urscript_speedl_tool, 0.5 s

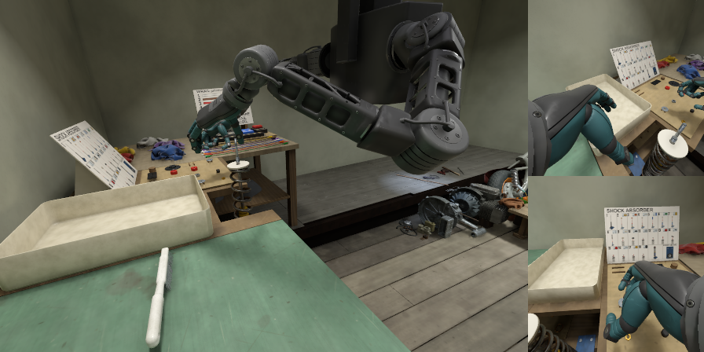R -200 223 917, 3 84 -55, -100 1 -5, 31, tips 16 14 111, 16 76 108, 6 43 74, -10 41 66. L -122 130 628, -3 87 50, 100 1 4, 91, tips 15 6 124, 21 -99 125, 4 -100 125, -13 -99 121. Base. Camera 1182, -2 35 94, 100 7 0

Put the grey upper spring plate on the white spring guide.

speedl(in_tool([-0.205, 0.180, -0.057, -0.07, -0.17, 0.13]), a=5) # right
rq_move(194) # right
set_thumb([0.001, 0.012, -0.001]) # right
set_index([0.002, -0.013, -0.003]) # right
set_middle([0.000, 0.000, -0.005]) # right
set_ring([0.000, -0.001, -0.004]) # right
speedl(in_tool([0.000, 0.000, 0.000, 0.00, 0.00, 0.00]), a=5) # left
rq_move(14) # left
set_thumb([0.000, 0.000, 0.000]) # left
set_index([0.000, 0.000, 0.000]) # left
set_middle([0.000, 0.000, 0.000]) # left
set_ring([0.000, 0.000, 0.000]) # left
set_base([0.000, 0.000, 0.000])
